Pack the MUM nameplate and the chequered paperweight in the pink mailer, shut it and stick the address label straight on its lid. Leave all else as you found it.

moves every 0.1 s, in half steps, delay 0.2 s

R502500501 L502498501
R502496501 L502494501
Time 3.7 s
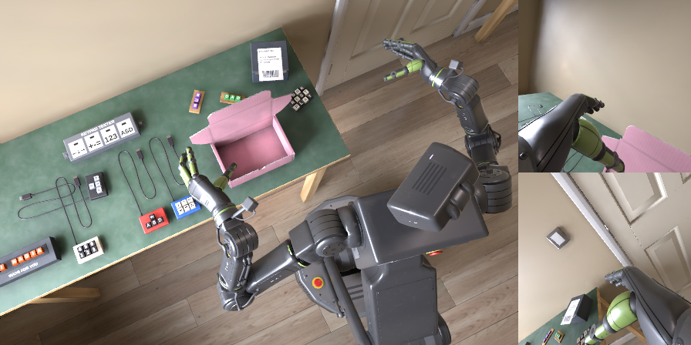C575 R589786412404528507508504600096t515488623i521606624m504606625r487607622l472604602e673835365 L468761331506545589592533477096t515512623i521394624m504394625r487393622l472396602e480817252

R502486501e500488500 L502486501e500488500
R502474501e501474498 L502474501e503474499
R501464503e501464498 L501462503e501464498
R501456503e500456504 L503452504e495454502
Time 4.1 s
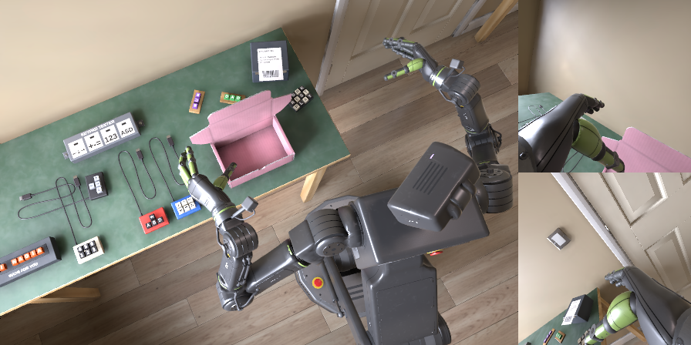C575 R589783412404528507508504600096t515488623i521606624m504606625r487607622l472604602e673831365 L468758330506545589592533477096t515512623i521394624m504394625r487393622l472396602e480814252

R504448502e498452508 L504446502e491448505
R504452502e498456504 L502452501e496454503
R502458501e500458500 L502458501e501460498
R502460501e500460500 L502460501e501462498
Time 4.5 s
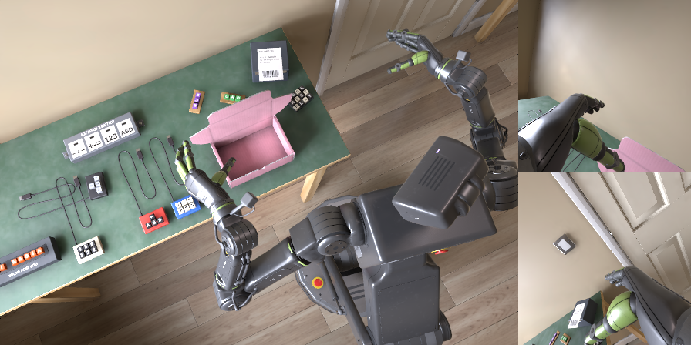C575 R589771413404528507508504600096t515488623i521606624m504606625r487607622l472604602e673821366 L468746331506545589592533477096t515512623i521394624m504394625r487393622l472396602e479804253

R502460501e500460500 L502458501e499460502
R502462501e501462498 L502460501e502462501
R502462501e501462498 L504460502e503462499
R502460501e501462498 L504460502e501462498
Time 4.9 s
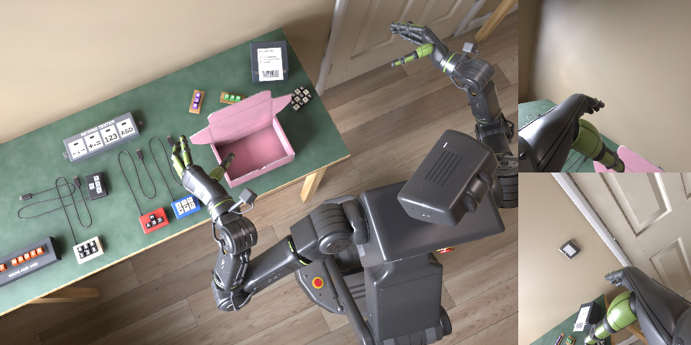C575 R589764413404528507508504600096t515488623i521606624m504606625r487607622l472604602e673813366 L468738331506545589592533477096t515512623i521394624m504394625r487393622l472396602e479795252

R502456501e500460500 L502456501e500458500
R502458501e500460500 L502456501e500458500
R503458499e500460500 L503456499e500460500
R503460499e501460498 L503458499e500460500
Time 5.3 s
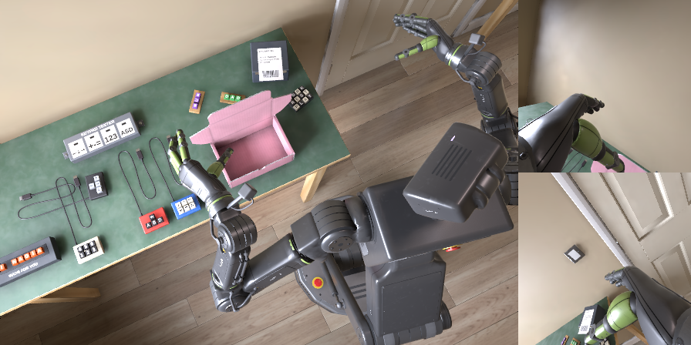C575 R589754413404528507508504600096t515488623i521606624m504606625r487607622l472604602e673804366 L468728331506545589592533477096t515512623i521394624m504394625r487393622l472396602e479786252

R502462501e502462496 L502462501e503464499
R502472501e502468490 L504470502e511472496
R504484500e502482490 L504482500e508484497
R504494500
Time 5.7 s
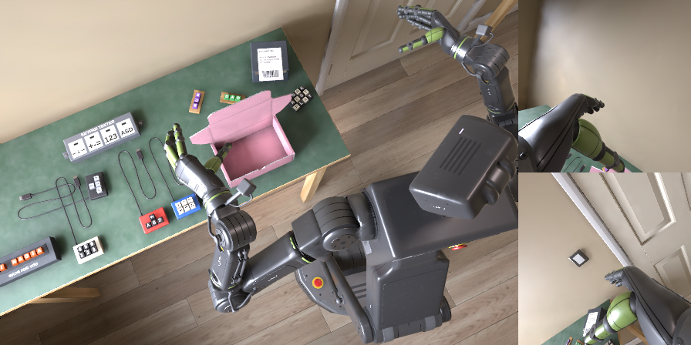C575 R589747413404528506508504600096t515488623i521606624m504606625r487607622l472604602e673795366 L468721331506545589592533477096t515512623i521394624m504394625r487393622l472396602e480778252

hold
hold
hold
hold
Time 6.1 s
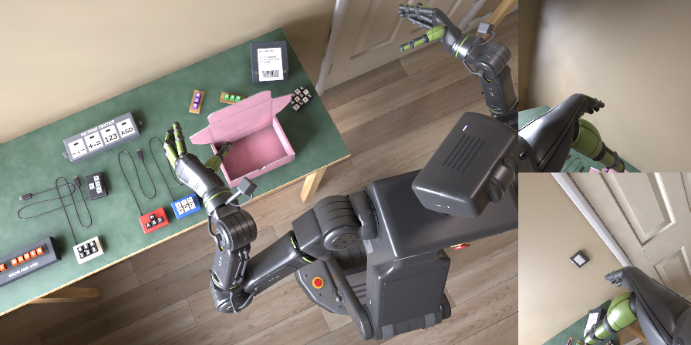C575 R589746413404528507508504600096t515488623i521606624m504606625r487607622l472604602e673795365 L468721331506545589592533477096t515512623i521394624m504394625r487393622l472396602e480777252

B500502500
B498507498
B496516495
B494525493
B492533491
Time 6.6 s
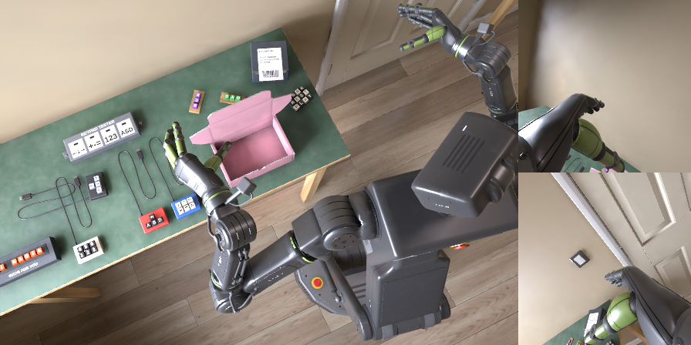C575 R588747412404528507509505600096t515488623i521606624m504606625r487607622l472604602e671795363 L467720331506545589591533477096t515512623i521394624m504394625r487393622l472396602e477777251

B490540489
B488546486
B487551485
B487555484
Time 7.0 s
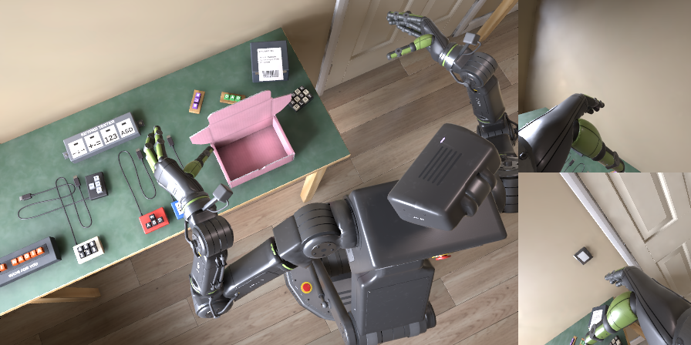C575 R576746403404528510512504599096t515488623i521606624m504606625r487607622l472604602e657795352 L451721326509545589591533474096t515512623i521394624m504394625r487393622l472396602e460777247

B486558484
B486559483
B486558483
B486557484
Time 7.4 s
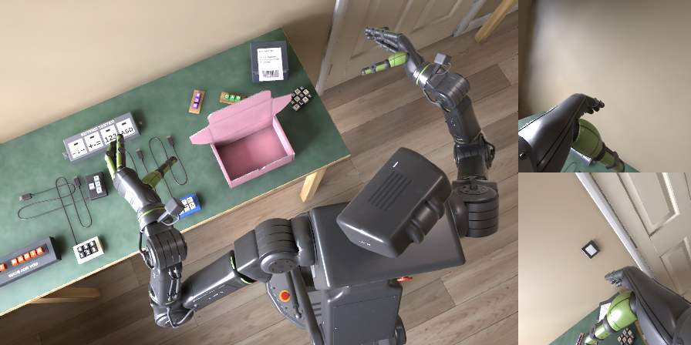C575 R560746394405528515516504599096t515488623i521606624m504606625r487607622l472604602e637795337 L433721322513545588589533470096t515512623i521394624m504394625r487393622l472396602e435777242

B487553485
B488549486
B489544487
B491537489
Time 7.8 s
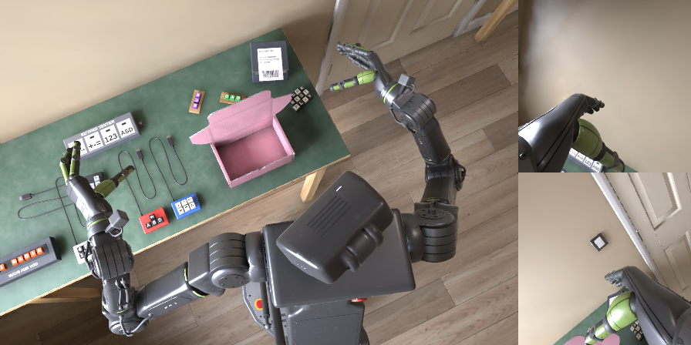C575 R542746383406528519521504598096t515488623i521606624m504606625r487607622l472604602e618795324 L412721318518545587588533465096t515512623i521394624m504394625r487393622l472396602e410777239

B493530492
B494522494
B496513496
hold
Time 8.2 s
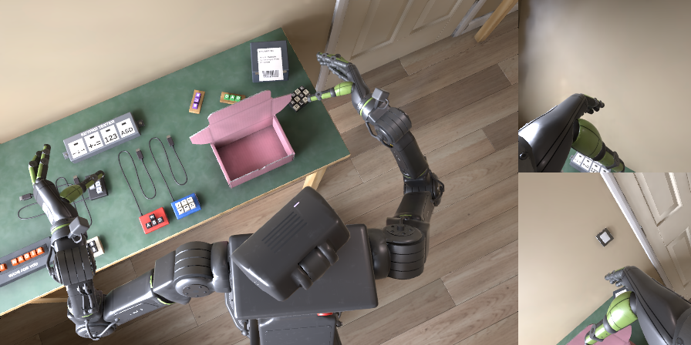C575 R530746377407528522524504597096t515488623i521606624m504606625r487607622l472604602e606795316 L397721317521545587587533462096t515512623i521394624m504394625r487393622l472396602e396777237

hold
hold
hold
hold
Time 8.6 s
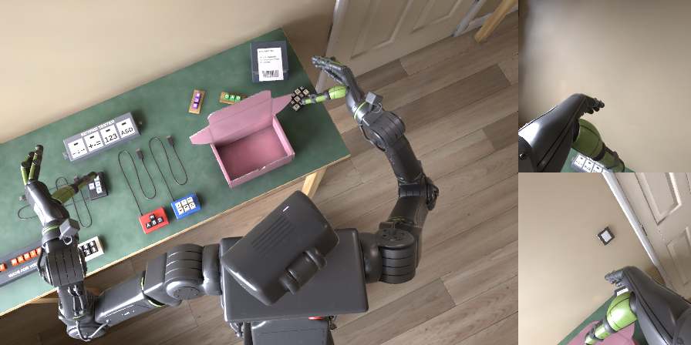C575 R531746377407528523525504597096t515488623i521606624m504606625r487607622l472604602e605795316 L398721317521545587586533462096t515512623i521394624m504394625r487393622l472396602e395777237

hold
hold
hold
hold
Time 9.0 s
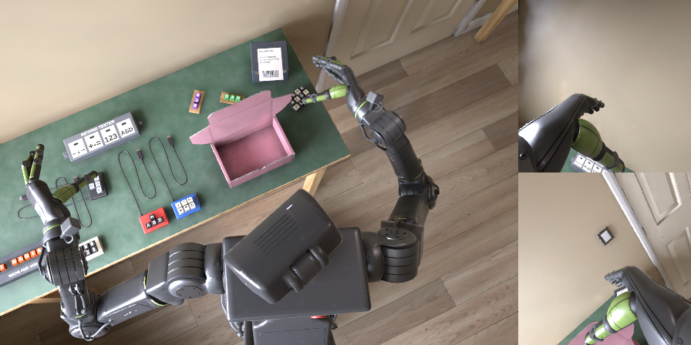C575 R530746377407528523525504597096t515488623i521606624m504606625r487607622l472604602e605795316 L397721317521545587587533462096t515512623i521394624m504394625r487393622l472396602e395777237

hold
Li499500500m500508500r500503501
Li497500500m500530494r500525500l501510505
Li495500500m501553474r501555484l504540505
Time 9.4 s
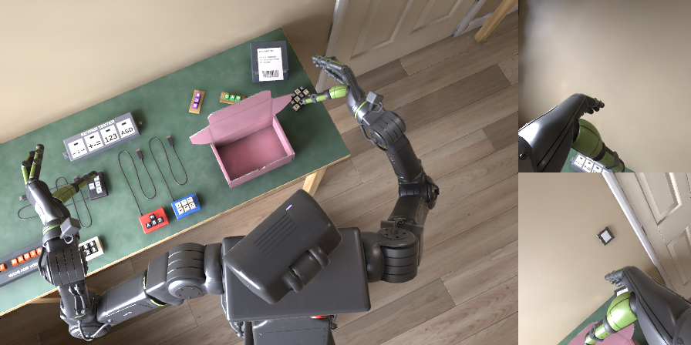C575 R530746377407528523525504597096t515488623i521606624m504606625r487607622l472604602e605795316 L397721317521545587587533462096t515512623i521394624m504394625r487393622l472396602e395777237

Li495500500m502550454r502558458l507562483
Lm502529458r502537446l506551456
Lm501509476r501512463l503523457
Lr501501485l500502474
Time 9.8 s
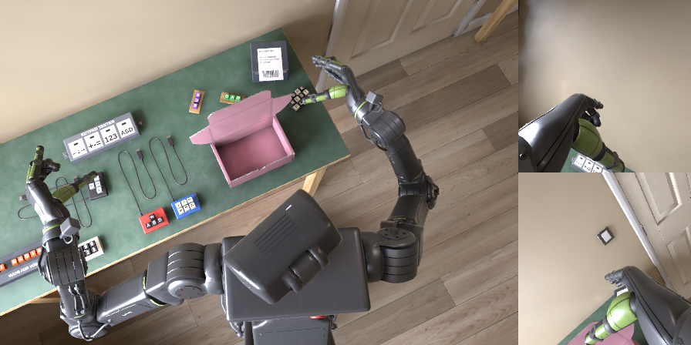C575 R530746377407528523525504597096t515488623i521606624m504606625r487607622l472604602e605795316 L397721317521545587587533462073t515512623i516395624m505453589r489455593l477451597e395777237

Lm500500498l500500494
Lm500500499r500500498l501500498
Lr500500499l501500498
hold
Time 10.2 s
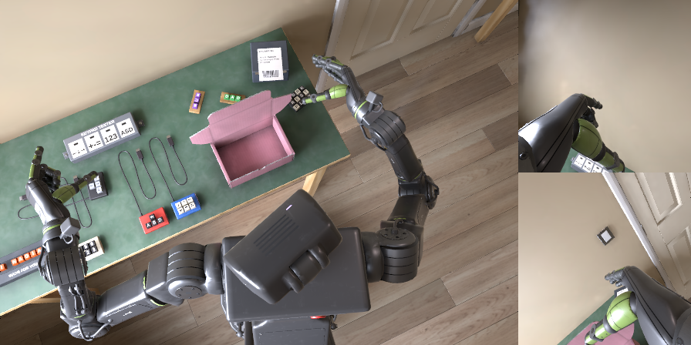C575 R530746377407528523525504597096t515488623i521606624m504606625r487607622l472604602e605795316 L397721317521545587587533462072t515512623i515395624m506456575r490460566l479462560e395777237

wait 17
R497510501499496515500t500506501i500494501m500493500r500493500l500495503 L505506509498506504500t500494502i500512502
R494522504497492530500t500512501i500488501m500488500r500488500l500491505 L507514519494514508500t500488501i500517498
R496532505496490540500t500512501i500487501m500488500r500488500l500491504 L509518524493520510500i500515496
R499534502495492548500t500505500i500496500m500495500r500495500l501496502 L511520529494522513500t500490499i500513486
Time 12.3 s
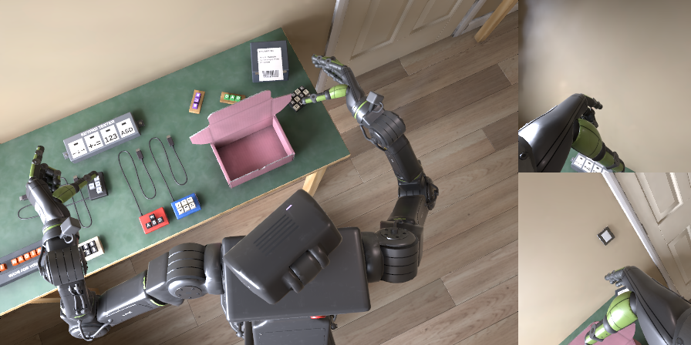C575 R529748377404518519521508597090t515494624i521599626m504600625r488600622l472600605e603799311 L398723319524548585584534457060t515506625i515406625m506456575r490460566l479462560e396778237

R506534496492494554500t500504500i500497500m500495500r500496500l500498501 L513524533495524515500t500491494i501510485
R511532494490494555500t500510501i500496500m500497500l500498501 L514526535494526517500t500488488i500504492
R516530494487494556500t500502500i500498500e470536428 L515528538496526518500t500488484i500502495
R518528495483492554500t500512500i500495500m500497500e472528438 L515528538499526517500t501488495i501506497m500500499r500500499l500499499
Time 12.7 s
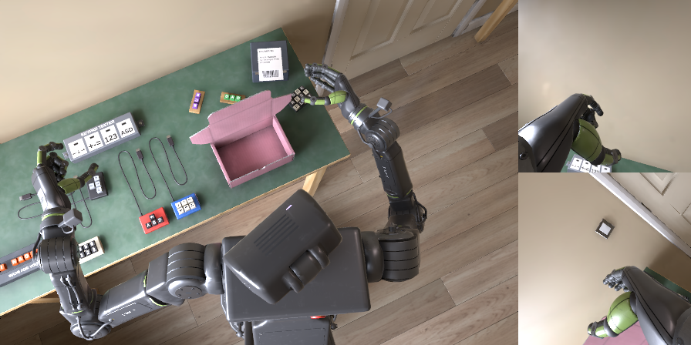C575 R529754377402486514512518598076t515501624i521592626m504592625r488593622l472595607e597810294 L400728325532554578572540443040t515494621i516421610m506456575r490460566l479462560e396779237

R518526495480492552500t500497500i500501500m500499500 L516526536499526517500t499503503i500501498r500499500l500499500
R519526498477494549500t500496500 L516526536499524517500t500500497i500499500r500499500
R520526500475494548500m500501500 L516526536500524518500r500500501
R521524503473492549500 L518526537502524519500m500500501
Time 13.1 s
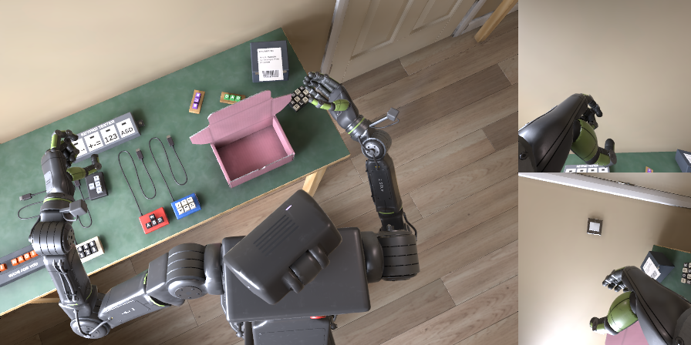C575 R532759376415450514496533594067t515507625i521589626m504590625r488592622l472593608e591815282 L403734332540560569553547429030t516486614i516424607m506456574r490459566l479461560e396780238

R517524506471490548500e481508474 L518526537502522519500t500500497
R516524508472490546500e494504480 L518528537503522517500t500500499
R515524509472488546500e502500486 L518528537503522517500
R514522509470486545500e501500487 L518528537502520519500
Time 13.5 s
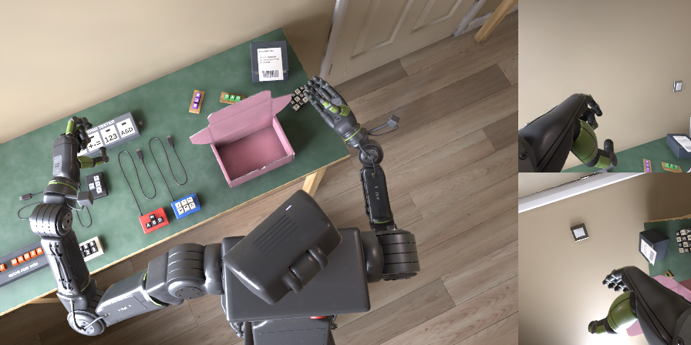C575 R537763377437426523476548585073t515503625i521591626m504591625r488592622l472593608e587817276 L407741340543565563533553422030t516484607i516422608m506456575r490460567l479461560e395779241

R514520509471486544500e492502489 L519528535504520520500
R511518510471486544500e497502492 L519530535504520520500
R511516510471484544500e506498496 L519530535504520520500
R513516510471482544500e504498497 L521532534504518520500
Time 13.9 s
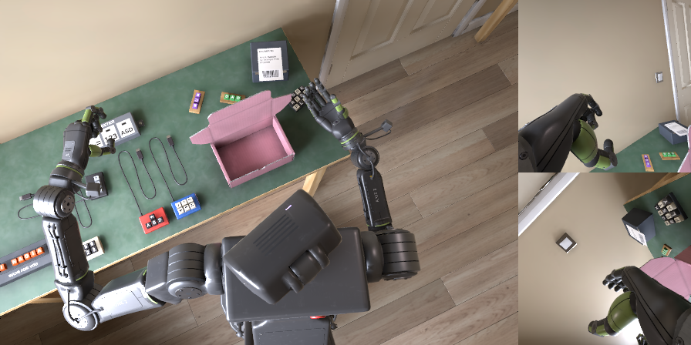C575 R541768380462415537451553569073t515503625i521591626m504591625r488592622l472593608e587817274 L410748348544570557511558420030t516484607i516422608m506456575r490460567l479461560e392776244

R513518510471482544500 L522532533504518520500
R511516510469482543500 L522532533504520520500
R508516511467482542500 L522532533504520520500
R510516511467482542500 L523534531504518520500
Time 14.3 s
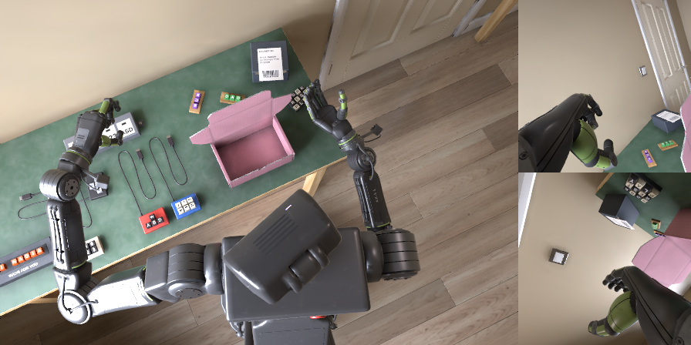C575 R544772383484417553426546549073t515503625i521591626m504591625r488592622l472593608e587817273 L414756356542574552491561421030t516484607i516422608m506456575r490460567l479461560e390773249

R511516510468482540500 L521536530504518520500e487478523
R510516507468480540500 L521536530505518522500
R508514506466480539500 L520536527506518520500
R507514508464482538500 L519536525505518518500
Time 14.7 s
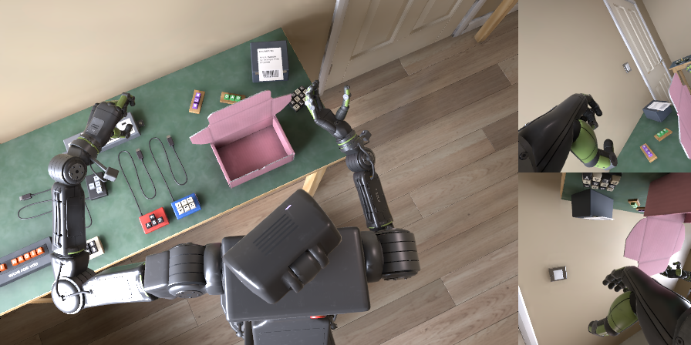C575 R546777386500431572408529528073t515503625i521591626m504591625r488592622l472593608e592816274 L419764363538579549470560426030t516484607i516422608m506456575r490460567l479461560e387769255

R506514507462484538500 L518536524504516520500
R505514504461484537500 L517536526504516520500
R505514503461486535500 L519538526505518518500
R505514504460486534500 L520542527507518519500
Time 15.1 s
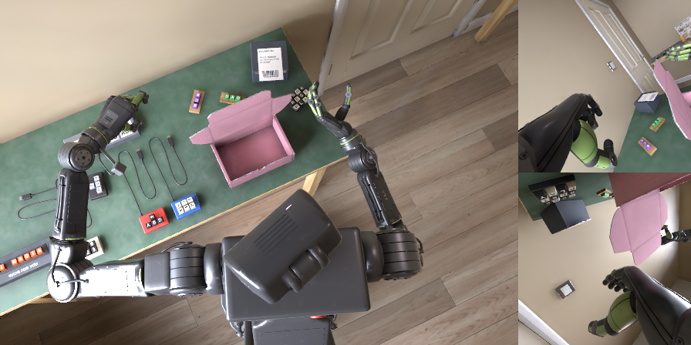C575 R547782389507459591400503509073t515503625i521591626m504591625r488592622l472593608e602812276 L423774370531583547450556434030t516484607i516422608m506456575r490460567l479461560e386767261

R505516504457490535500 L520548532508520521500
R506516505456494532500 L523552535507522523500
R507518508454496532500 L527552537507524523500
R509520509453500529500 L529552538507524523500
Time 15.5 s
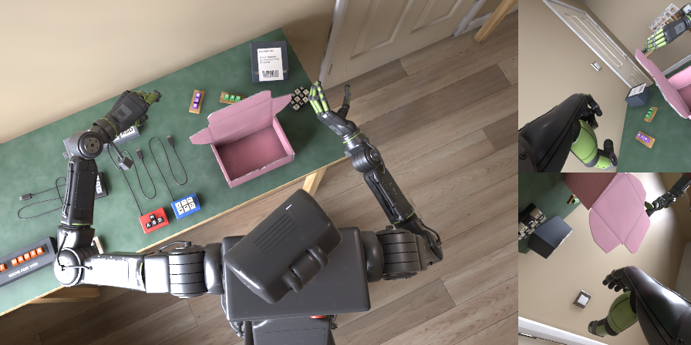C575 R548787390507488599402481504073t515503625i521591626m504591625r488592622l472593608e613806281 L426783376526584547434551445030t516484607i516422608m506456575r490460567l479461560e389773272

R510520507451504528500 L530550539507526523500
R510520507452506526500 L531550537505526522500
R511520505451508524500 L531550537505526522500
R513520506450510523500 L529550536506526520500
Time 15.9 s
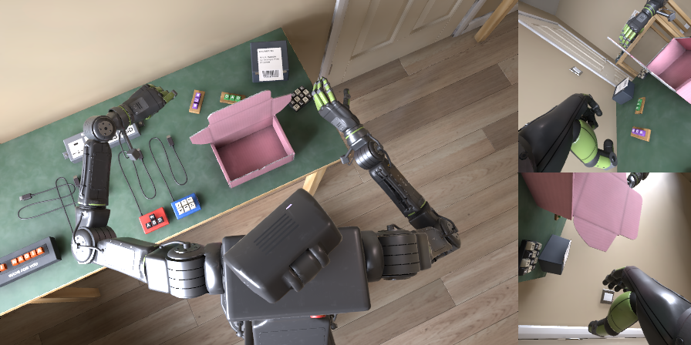C575 R550793392507525596408463516073t515503625i521591626m504591625r488592622l472593608e621798288 L432795385521586546417540462030t516484607i516422608m506456575r490460567l479461560e396780285

R514520504450514521500 L528550535506526520500
R513520501449516518500 L526552534506526520500
R511516496449516514500 L525550532506526520500
R509514491450516512500e494486537 L522546528504526520500
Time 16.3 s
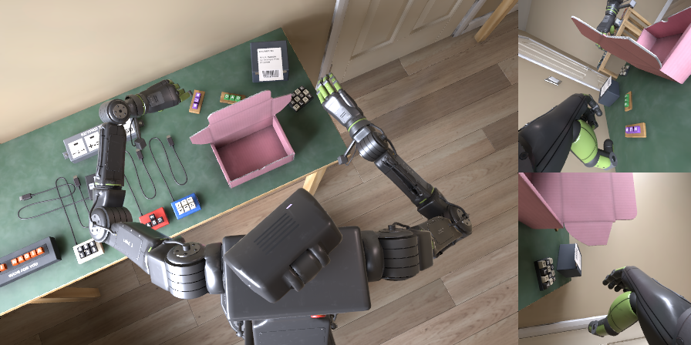C575 R553800393509561579418460540073t515503625i521591626m504591625r488592622l472593608e624792297 L438807394516587546406527482030t516484607i516422608m506456575r490460567l479461560e404782298

R507508486456514510500 L518540522504524520500
R506504483459512507500 L516536517503522517500
R506500483463512504500 L514530513502520514500
R504498482468512503500 L510526511502516514500
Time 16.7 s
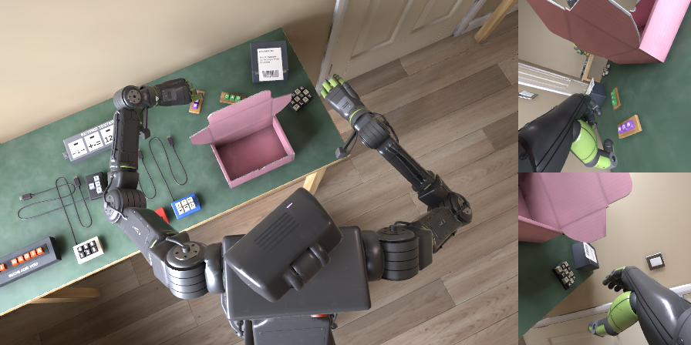C575 R555804389510587548427474564073t515503625i521591626m504591625r488592622l472593608e623789304 L443819400513588546401512504030t516484607i516422608m506456575r490460567l479461560e412782308

R504496482472510502500 L507520508501514512500
R503494479473508501500 L506516507502514510500
R503492479476508500500 L506514505501512507500
R503492484481506498500 L505510504501510507500
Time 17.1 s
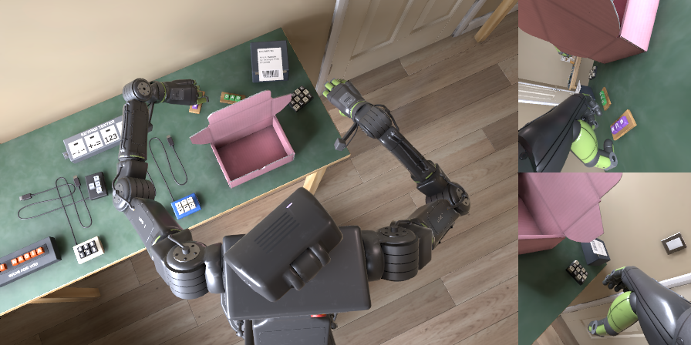C575 R556804385512595528433487573073t515503625i521591626m504591625r488592622l472593608e621786310 L444824403510588546401504515030t516484607i516422608m506456575r490460567l479461560e416780314

R502494490489504499500 L502504501
hold
hold
hold
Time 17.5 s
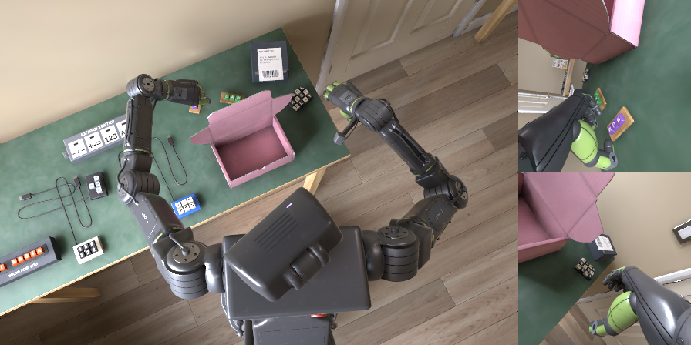C575 R556803382513598516436496577073t515503625i521591626m504591625r488592622l472593608e620785312 L445826404509588546402500521030t516484607i516422608m506456575r490460567l479461560e418779316

hold
R501496498
L502496496
hold
hold
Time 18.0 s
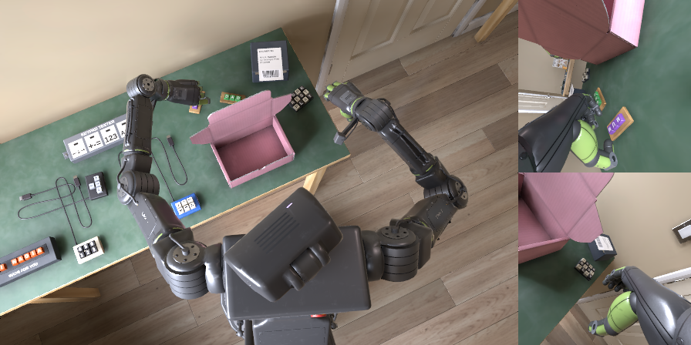C575 R556803382513598516436496577073t515503625i521591626m504591625r488592622l472593608e620785312 L445826404509588546402500520030t516484607i516422608m506456575r490460567l479461560e418779316

hold
L507514503500502500500
L514528509500504500500
L514534507
L507532503
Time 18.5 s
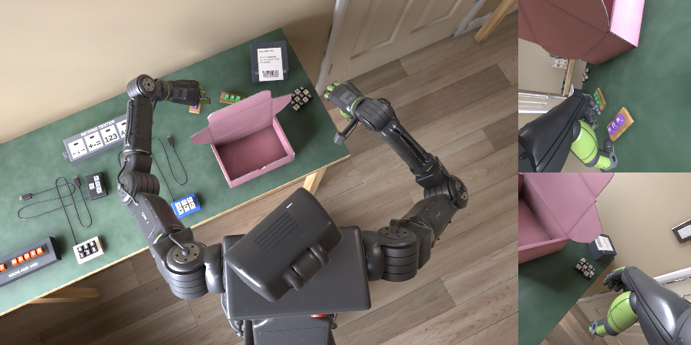C575 R556803382513598516436496577073t515503625i521591626m504591625r488592622l472593608e620785312 L446828404510588546402500521030t516484607i516422608m506456575r490460567l479461560e420780318

L503530499
L502524496
L502514496
hold
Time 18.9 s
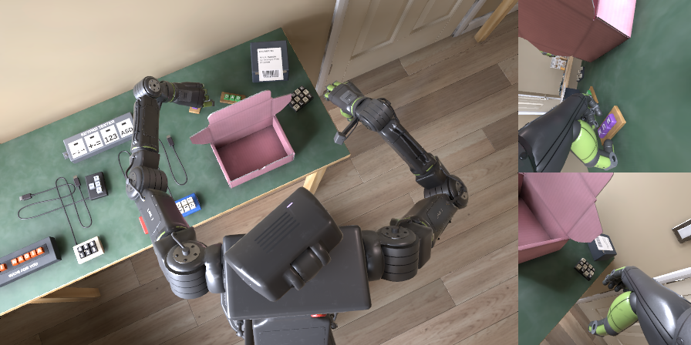C575 R556803382513598516436496577073t515503625i521591626m504591625r488592622l472593608e620785312 L448836406511588546402500522030t516484607i516422607m506456575r490460567l479461560e424781319

hold
hold
L499502497t501495499i500505500
L499498497
